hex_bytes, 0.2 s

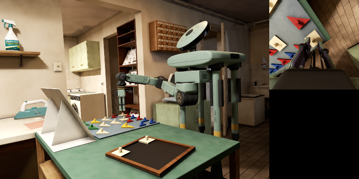R -105 227 1389, -1 100 0, 3 0 100, 24. Base. Camera 294, 0 6 100, 100 5 0

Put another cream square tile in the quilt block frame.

800800800800800800CD18108027F5
